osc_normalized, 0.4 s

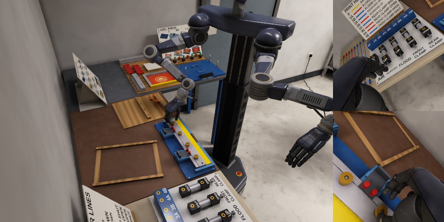R 397 -124 83, 1 -1 -100, 98 -21 2, 33, tips 15 23 124, 24 71 126, 6 71 125, -10 40 66, -21 39 59. L 401 560 274, 0 0 -100, -92 38 0, 96, tips 15 12 123, 21 -106 124, 4 -106 125, -13 -107 122, -28 -104 102. Base. Camera 1257 632 1014, -58 -55 -60, -68 73 -1

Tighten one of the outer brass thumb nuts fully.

[-0.053, -0.046, -0.034, 0.007, 0.009, 0.241, 0.31, 0.000, 0.000, 0.000, 0.000, 0.000, 0.000, 0.000, 0.000, 0.000, 0.000, 0.000, 0.000, 0.000, 0.000, 0.000, 0.000, 0.000, 0.000, 0.000, 0.000, 0.000, -1.00, 0.000, 0.000, 0.000, 0.000, 0.000, 0.000, 0.000, 0.000, 0.000, 0.000, 0.000, 0.000, 0.000, 0.000, 0.000, 0.000, 0.000, 0.000]
